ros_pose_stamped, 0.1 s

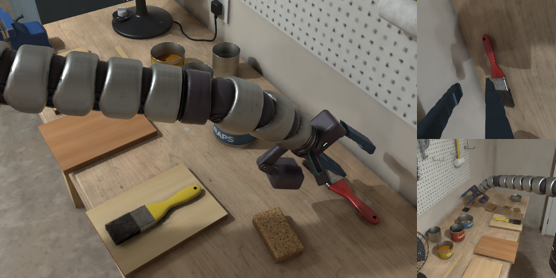R 892 -346 57, 66 -13 -74, -72 15 -67, 66. Camera 277 -734 806, 39 59 -71, 85 -53 2
pose: {position: {x: 0.8920, y: -0.3458, z: 0.0566}, orientation: {x: -0.589, y: 0.722, z: -0.279, w: 0.230}}
gripper: {position: 0.0659}

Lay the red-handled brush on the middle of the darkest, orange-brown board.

pose: {position: {x: 0.8928, y: -0.3443, z: 0.0483}, orientation: {x: -0.562, y: 0.742, z: -0.288, w: 0.224}}
